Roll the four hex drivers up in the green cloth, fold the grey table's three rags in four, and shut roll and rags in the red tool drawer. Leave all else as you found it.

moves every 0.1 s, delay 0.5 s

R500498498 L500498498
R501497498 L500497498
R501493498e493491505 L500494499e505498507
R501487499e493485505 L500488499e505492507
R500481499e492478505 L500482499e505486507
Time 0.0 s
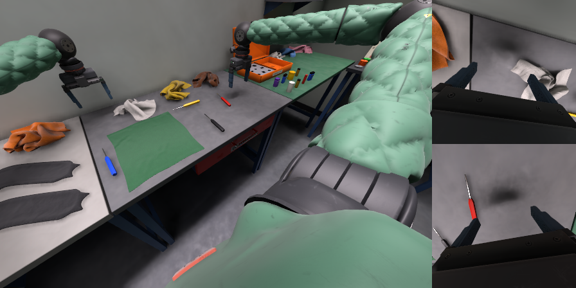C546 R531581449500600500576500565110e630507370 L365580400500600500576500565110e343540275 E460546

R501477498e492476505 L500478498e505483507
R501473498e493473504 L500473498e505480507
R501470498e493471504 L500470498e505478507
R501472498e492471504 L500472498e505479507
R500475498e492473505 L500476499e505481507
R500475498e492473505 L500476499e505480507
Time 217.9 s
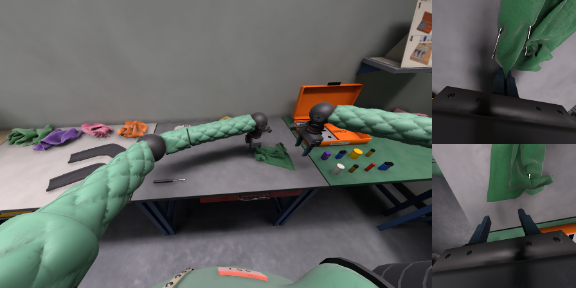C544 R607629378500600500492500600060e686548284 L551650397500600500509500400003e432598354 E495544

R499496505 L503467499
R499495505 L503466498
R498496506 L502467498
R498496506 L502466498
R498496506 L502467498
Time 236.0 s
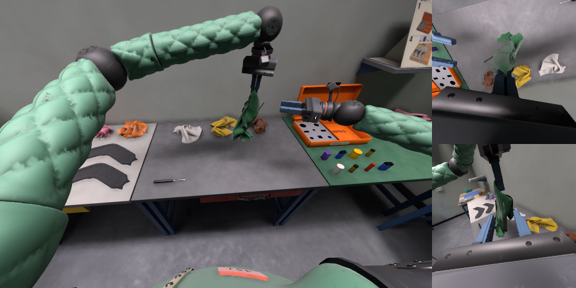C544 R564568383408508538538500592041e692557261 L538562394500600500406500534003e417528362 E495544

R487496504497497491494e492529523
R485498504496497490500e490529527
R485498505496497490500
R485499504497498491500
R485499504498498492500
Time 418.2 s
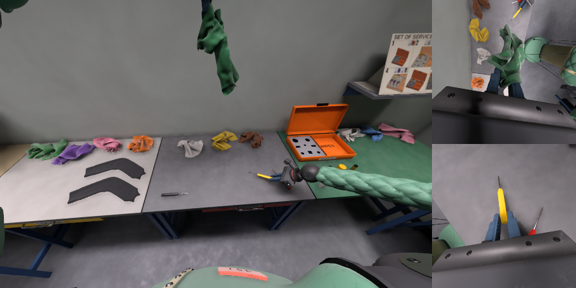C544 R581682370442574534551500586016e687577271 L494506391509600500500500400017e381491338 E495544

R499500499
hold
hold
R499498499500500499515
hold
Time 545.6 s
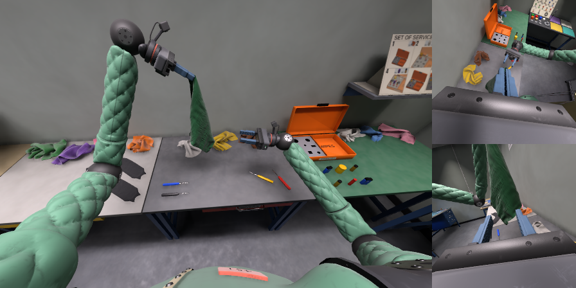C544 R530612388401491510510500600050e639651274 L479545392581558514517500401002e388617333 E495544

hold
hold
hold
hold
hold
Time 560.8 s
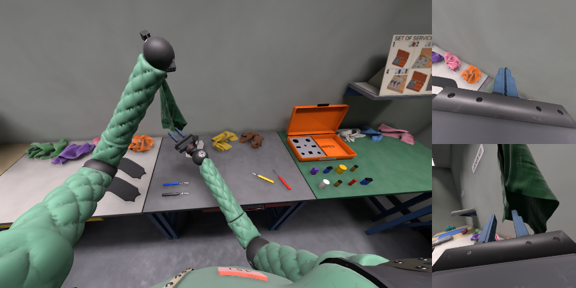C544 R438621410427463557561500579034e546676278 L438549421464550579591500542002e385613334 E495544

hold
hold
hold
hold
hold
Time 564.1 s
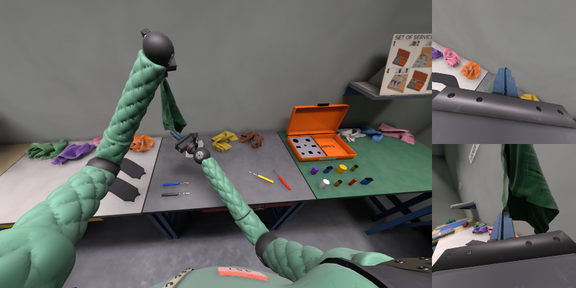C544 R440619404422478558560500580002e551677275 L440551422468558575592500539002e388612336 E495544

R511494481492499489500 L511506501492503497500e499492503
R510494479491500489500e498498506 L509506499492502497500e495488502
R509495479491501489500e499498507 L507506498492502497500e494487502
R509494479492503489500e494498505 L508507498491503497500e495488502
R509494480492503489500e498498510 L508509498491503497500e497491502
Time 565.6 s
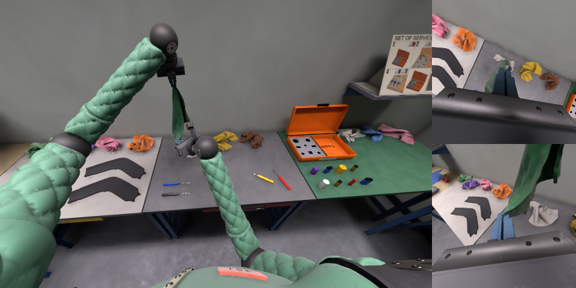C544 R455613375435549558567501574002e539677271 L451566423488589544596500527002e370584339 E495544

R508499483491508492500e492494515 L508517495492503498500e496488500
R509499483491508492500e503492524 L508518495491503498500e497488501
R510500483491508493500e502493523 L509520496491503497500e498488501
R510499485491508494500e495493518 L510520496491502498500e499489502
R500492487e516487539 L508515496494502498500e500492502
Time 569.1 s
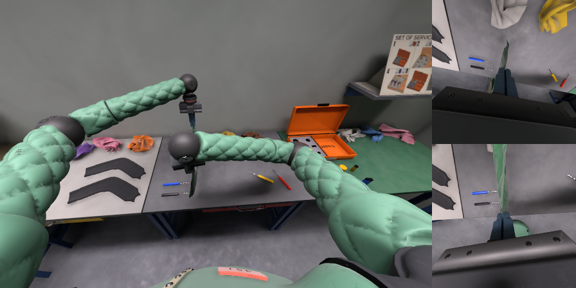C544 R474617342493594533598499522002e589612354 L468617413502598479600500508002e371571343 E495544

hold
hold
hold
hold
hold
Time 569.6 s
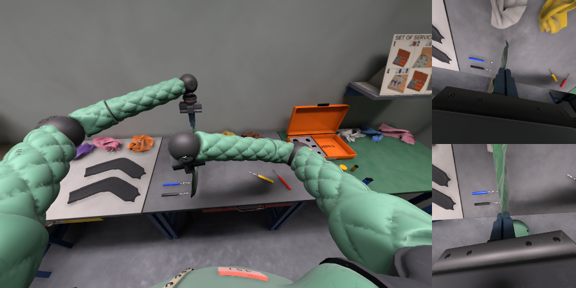C544 R474617342493594533598499522002e589612354 L468617413502598479600500508002e371571343 E495544

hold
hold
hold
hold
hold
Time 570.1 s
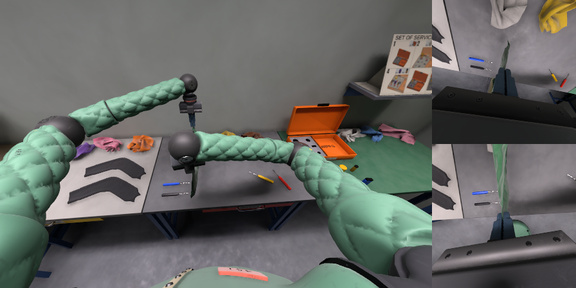C544 R474617342493594533598499522002e589612354 L468617413502598479600500508002e371571343 E495544

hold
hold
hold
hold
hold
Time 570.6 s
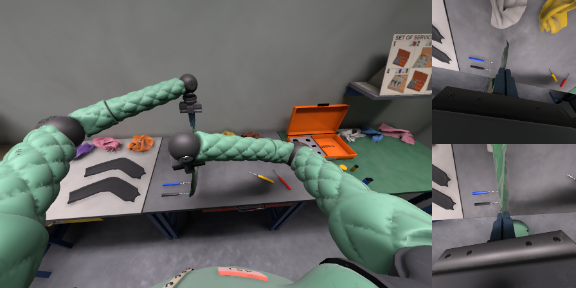C544 R474617342493594533598499522002e589612354 L468617413502598479600500508002e371571343 E495544

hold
R503501499500501501500e509496500 L503500499
R505504499500502501500e514491501 L505503499
R509508499500504502500e521486502 L510508499500500501500
R513512499500506502500e526483501 L514512500500500502500
R517516500500507503500e531483499 L518517500500500503500
R519519501499508503500e534483497 L519519500500500504500
R520520501499506503500e536485495 L520520500500500504500
R520519500499504504500e536492489 L520518501501500503500
R520520500500502504500 L520519500500500503500
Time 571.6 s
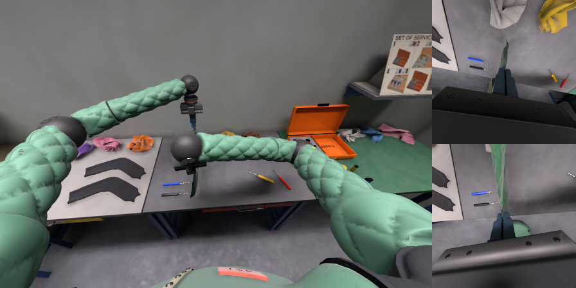C544 R477620342493594534598501518002e595607356 L471619413501598479600501508002e374573344 E495544

R519520499500500504500 L519520500500500504500
R519519500500500504500 L519519500500500504500
R519520501499500504500 L519520500500500504500
R519520500499500503500 L519519501500500503500
R519519500500500503500 L519519501500501503500
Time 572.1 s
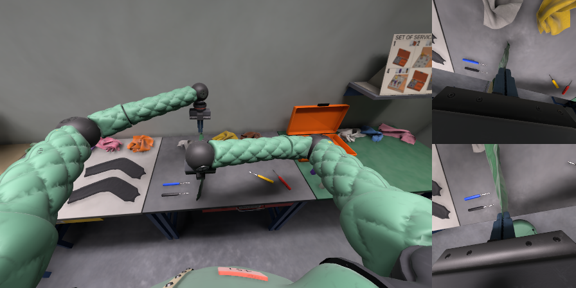C544 R486630342491594534599507508002e611602352 L480630414495598479599506508002e383577348 E495544

R518519500500500504500e532507474 L519518501500501503500
R518519501500500504500e532508472 L519519500500500504500
R519519501500500504500 L518518500501500504500
R519519500500500503500 L519518500501500504500
R519518500500500503500 L518518500500500503500e532506507
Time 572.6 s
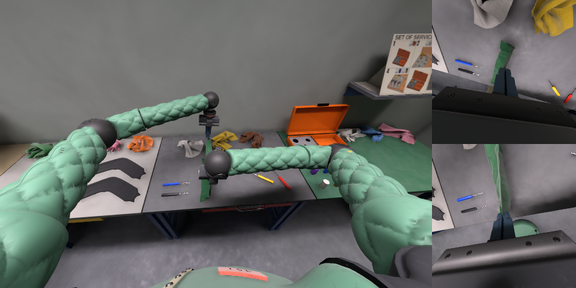C544 R495641343485593533599513508002e628605341 L489640415489597478599513508002e395581352 E495544

R518518500500500503500 L518518500500500503500
R519518501500500504500 L519517501500500503500
R519518500500500504500 L519518500500500504500
R520518500500500504500 L520518500500500504500
R520518500500500504500 L520517501500500504500
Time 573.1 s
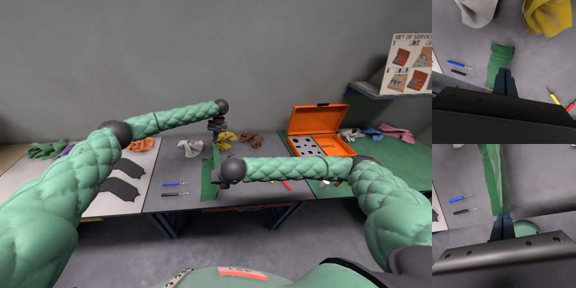C544 R505651344479592533598519508002e642608327 L499651415482596478598520508002e407584355 E495544

R519517501500500504500 L519517501500500503500
R519518501500500503500e521489480 L519517500500500503500
R520518501500500503500e520488481 L520517500500500503500
R520517500499500504500 L520516501501500504500
R520517500499500504500 L520518500500500504500
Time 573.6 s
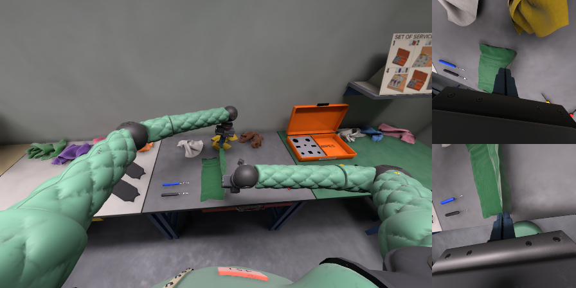C544 R515661345473591532596526508002e656606314 L509661416476594477596526508002e421588356 E495544

R520517501500500504500 L520517500500501504500
R520517501500500504500 L520516500500501504500
R521516501500500504500 L521516500501500504500
R520516500500500504500 L520515501501500504500e551504493
R521516501500500504500 L520515501500500504500e555505490
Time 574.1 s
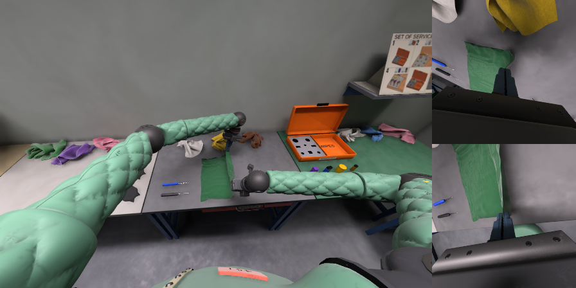C544 R526670346467589531594532507002e666600303 L520670417470593476594532508002e438592356 E495544

R522514501500500504500 L522513501500500503500e558504488
R523513501 L523513500500500503500
R521510500500500501500 L521510500
R519509500 L518508499
R514505500 L512504499
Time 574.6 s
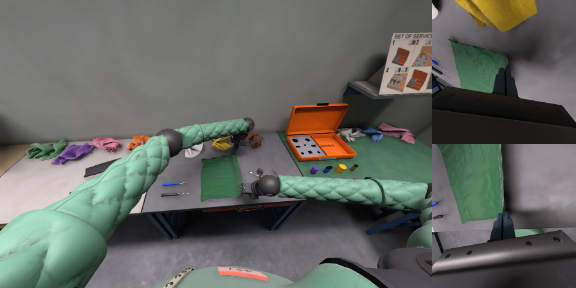C544 R536680347461586531592539507002e673596293 L530680418463590476592539508002e457595354 E495544

R507502499 L507501498
R502500499 L503500498
R500500499
hold
hold
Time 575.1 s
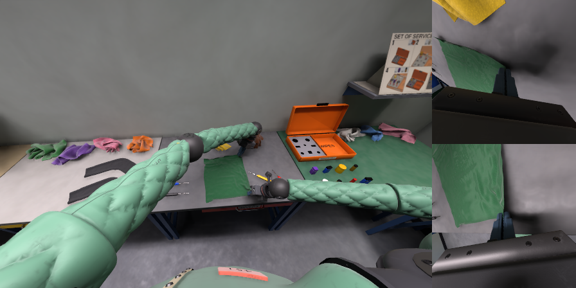C544 R547686348458585531590542507002e677591287 L541686419460589476590542507002e475596349 E495544

hold
hold
R498499498
hold
hold
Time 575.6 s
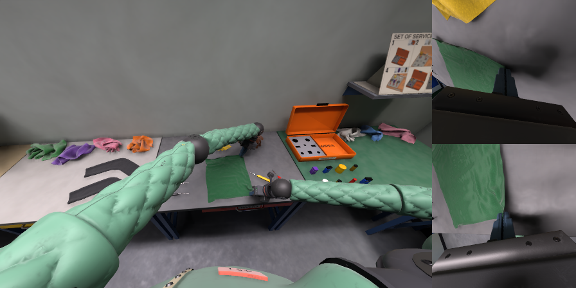C544 R548687348458585531591542507002e678590286 L542687420461589476590542508002e477597348 E495544

hold
R498499499500500500510 L498498497500500500510
R499499499500500500505 L498498497500500500505
R499498499500500500510 L499498498500500500510
R500498499
R502498499500500500519 L501497498500500500512
R505498499 L503497498
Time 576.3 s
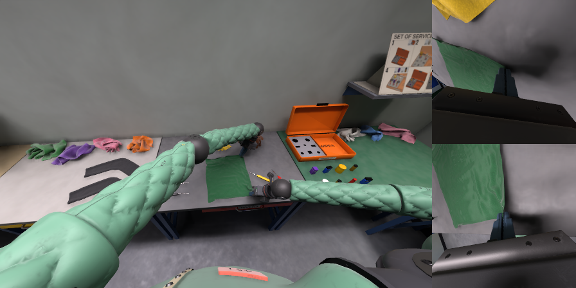C544 R548687348458585531591542507002e677591286 L542687419461589476590542507002e477597348 E495544

R508497499500500500508 L507495497500500500507
R511495500 L510493497e534502485
R511491500e505486498 L509489498e531504485
R506484499 L505484497e522502490
R501478499500500500504 L501479498500500500504e513495495
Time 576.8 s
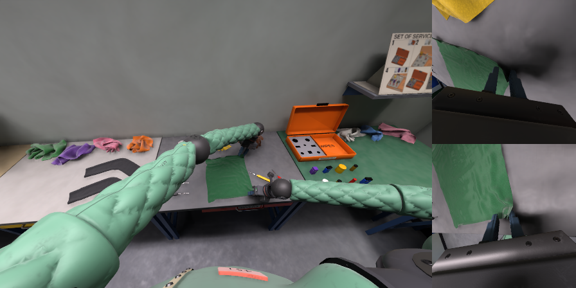C544 R549687348458585531590542507023e678590286 L544687420460589476590542507024e479596348 E495544

R499476498 L499476498e508490499
R499478499 L499478498e510490499
R499483499 L499482498e513492497
R499491499 L499489498e516495494
hold
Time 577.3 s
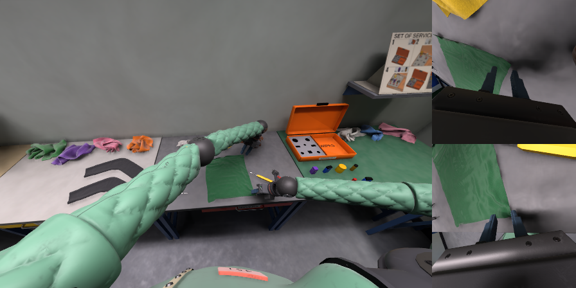C544 R553681348458585531590542507035e680583284 L547681420460588475590542507035e481597347 E495544

hold
hold
R499498499
hold
hold
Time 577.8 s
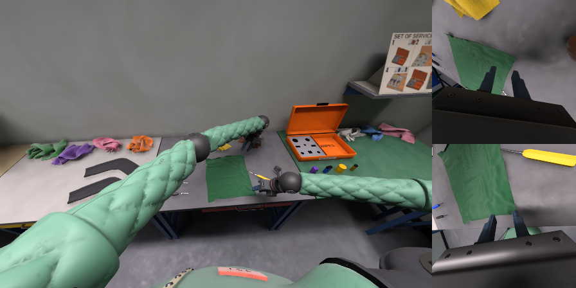C544 R553674349458585531590542507035e682580283 L548674420461589476590542507035e478595349 E495544

R499498499500499499500 L496496496500502499500
R500496500500498498500 L491494494500504498505
R501494502500495497500 L483490492500507497500
R501492503500493497500 L476487488499509497510
R503492504500492496500 L470484485499512496500
R504491505499491494500 L466483483499514495505
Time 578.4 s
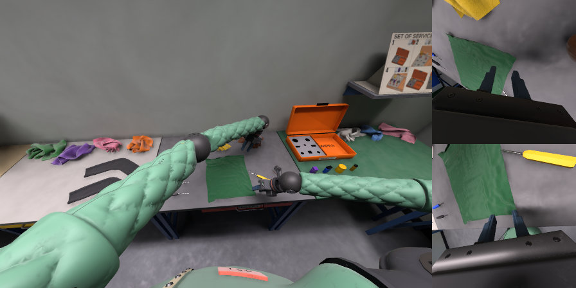C544 R553674349458585531590542507035e682580283 L548674420460588475590542507035e477595349 E495544

R505491506499490494500 L464482482498516495500e448494508
R504492506499490494500 L466484482498515495505e453483509
R505493506500490494500 L466486482498515495500e455483507
R505493506500490494500 L464487481498515495505e454490502
R505494506499490494500 L464489480497515495500e456496498
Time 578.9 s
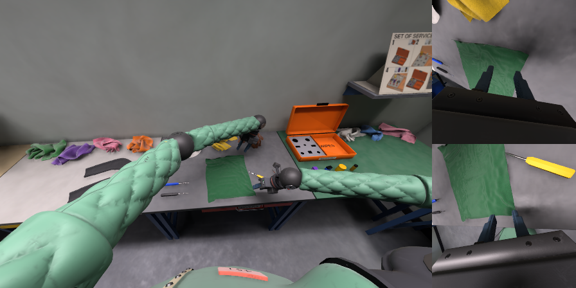C544 R555671350460588526591537517035e682577285 L537669415462591482592537492050e451597354 E495544

R504495507499490494500 L463490480498516495504e456496496
R504495507499490494500 L463492480498516495500e456497494
R505496507500491495500 L463493480498515495505e456497492
R506497507500491495500 L463495479498515495500
R506498507499490494500 L463496479498515495504
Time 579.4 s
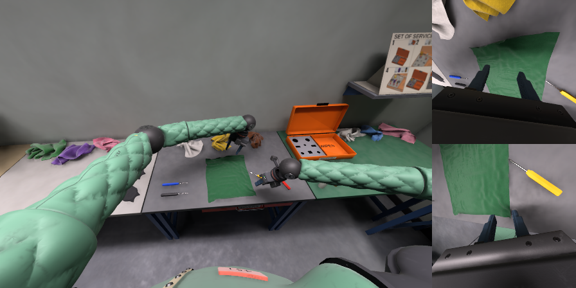C544 R558668354465592519590528533035e682575288 L520662406466593489590529467060e423590356 E495544

R505498507499490494500 L463498479498515495500
R504499508500490494500 L462499479498515495504
R504500507500491495500 L463501478498514495500e460497484
R505501508500491494500 L463501478498514496504
R506501508499491494500 L463502478499514496500
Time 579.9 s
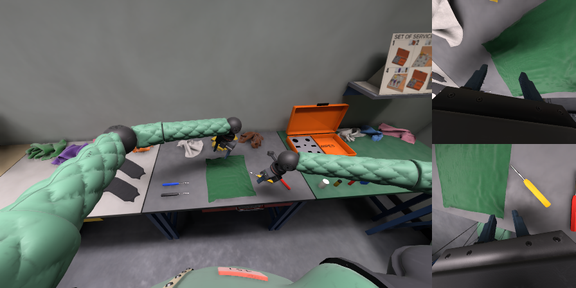C544 R561667358471595512586520547035e680574292 L502659396472596495579520442073e398588351 E495544

R505502507499491495500 L463504477499514495504
R505503508499491495500 L462506476498514495500
R505503508500491494500 L461506476498514495504
R506503509500491494500 L462507476499514495500e462497473
R506504509500491495500 L461509476499514495504e463495472
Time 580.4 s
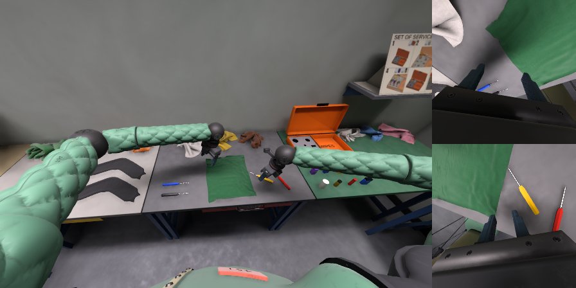C544 R564667363479598507578512562035e678575297 L484660386480598499563512423081e375587342 E495544

R505506509500491495500 L461510475499514496500
R505506509500491495500 L461511475498514496503
R506507509499491494500 L462513475498514495500
R506507509499491494500 L461514475498514495503
R505507508500492495500 L464514476499513496500
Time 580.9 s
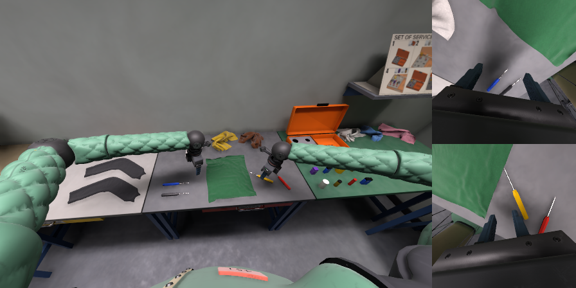C544 R568669368488599503568506573035e676576302 L465664374489599501542506409093e353585327 E495544

R504506507500493496500 L469512479499511497500e476495472
R503504505500495497500 L479509485499508497500e486497482
R502502503500497498500 L486505491500505498500e492496490
Le497500496
hold
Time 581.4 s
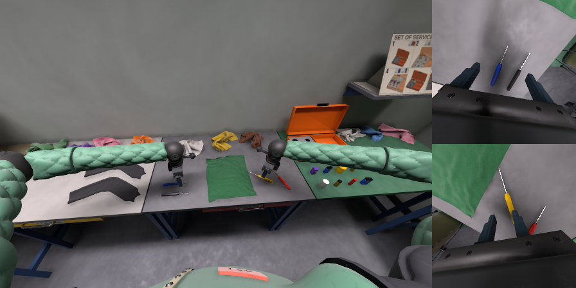C544 R572674373497600500554501584035e673577307 L444671361497600500516501401099e335583308 E495544

L500499499
L499499499
hold
hold
L499499499
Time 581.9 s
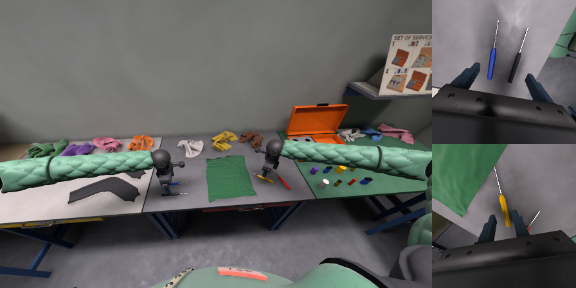C544 R573676375500600500550500587035e672578309 L438674357500600500508500400099e330582302 E495544

L498500499
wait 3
R499501499e496501506 L499501499
R499504499e495501507 L499504499
R500508499 L499510499
R501512498 L499514499
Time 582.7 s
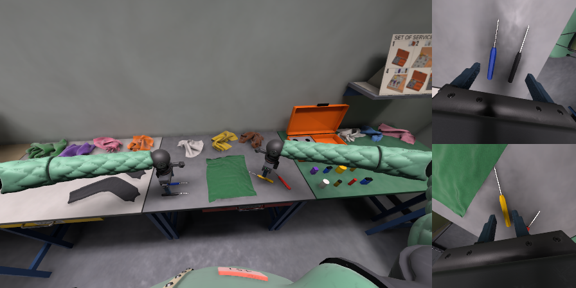C544 R573676375500600500550500587035e672578309 L437674357500600500508500400099e330582302 E495544

R501516498 L498518498
R501518499 L498520498
R501517499 L498520498
R501516498 L498517499
R500510498 L499511499
R499506499 L499507499
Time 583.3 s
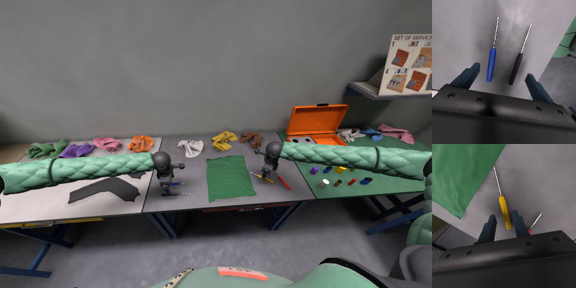C544 R573681375500600500550500587035e671580310 L437680357500600500508500400099e331584302 E495544

R499501499
L499500499
hold
hold
L499499499500500500495
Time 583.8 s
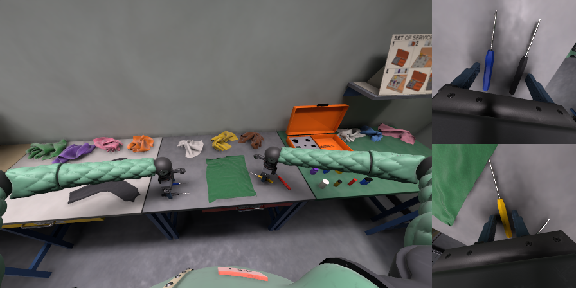C544 R574689375500600500550500587035e670583310 L436688357500600500508500400099e332588301 E495544

hold
hold
L500499499500500500496
hold
L500499499500500500495
hold
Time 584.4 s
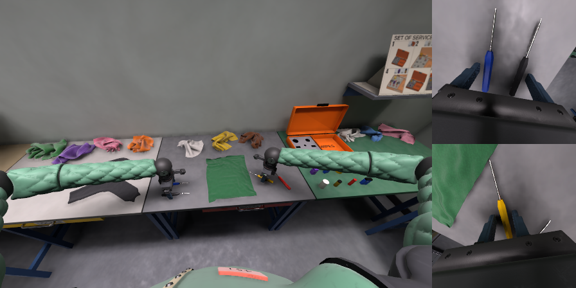C544 R573689375500600500550500587035e670583310 L436689357500600500508500400096e332588301 E495544

L499499499500500500497
L499499499500500500495
L499499499500500500495
L499498499500500500494
hold
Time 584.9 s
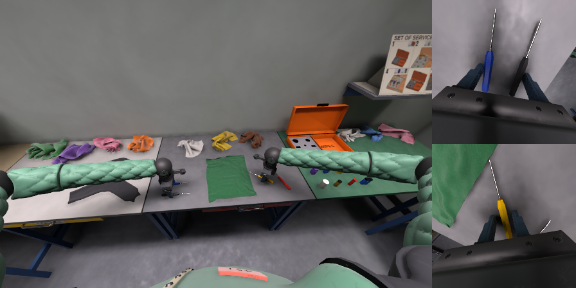C544 R573689375500600500550500587035e670583310 L436689357500600500508500400084e332588302 E495544

L500499499500500500495
hold
L500499499500500500497
hold
L499499499501500500495
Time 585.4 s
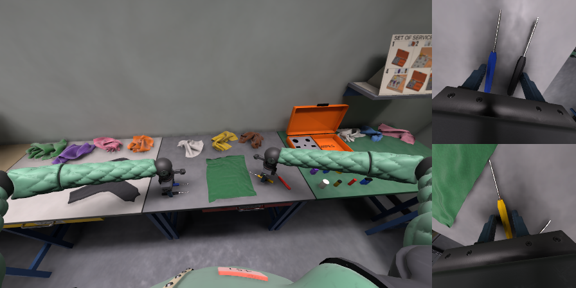C544 R573689375500600500550500587035e670583310 L436689357500600499508499400073e332588301 E495544

L499499499
L499499499500500500497
hold
R500499499500500500494 L500499499500500500495
hold
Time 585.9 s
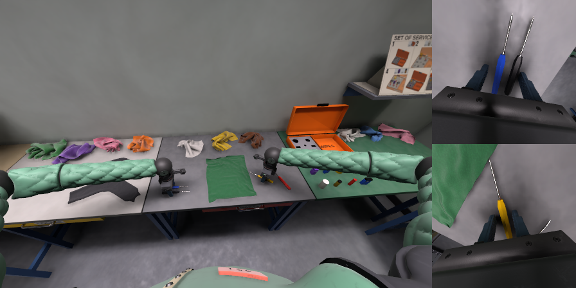C544 R573689375500600500550500587035e670583310 L436689357500600499508499400060e332588302 E495544

L500499499500500500497
hold
R499498499500500500494 L499498499500500500495
hold
L499499499500500500497
